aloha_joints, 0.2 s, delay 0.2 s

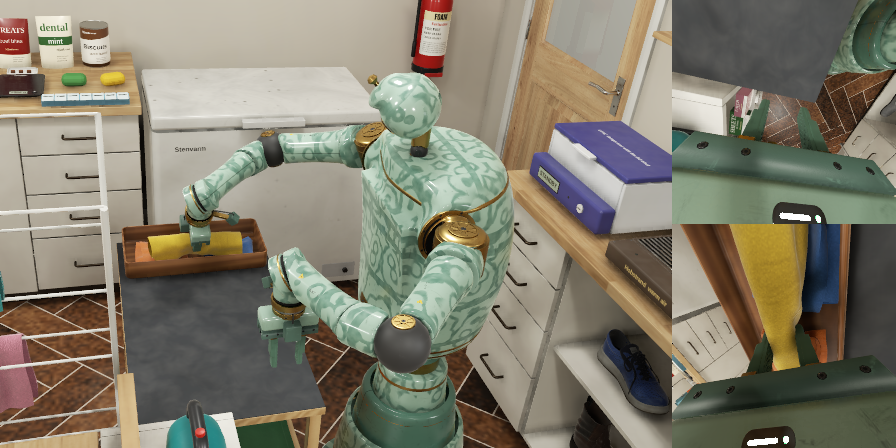R joints 74 46 -78 96 106 -138 -82, 500 -351 59, 0 -48 -88, -1 88 -48, 29. L joints 97 55 -95 125 120 -104 14, 394 216 123, -1 -1 -100, -100 -1 1, 40. Torso joints 319. Base. Camera 712 1371 1132, -28 -82 -50, -96 28 8
[1.692, 0.951, -1.649, 2.183, 2.094, -1.813, 0.239, 0.36, 1.293, 0.805, -1.359, 1.672, 1.845, -2.402, -1.439, 0.26, 0.319, 0.000, 0.000, 0.000]

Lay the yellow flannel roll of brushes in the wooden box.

[1.692, 0.951, -1.649, 2.183, 2.093, -1.812, 0.238, 0.36, 1.273, 0.813, -1.324, 1.671, 1.836, -2.356, -1.485, 0.18, 0.319, 0.000, 0.000, 0.000]
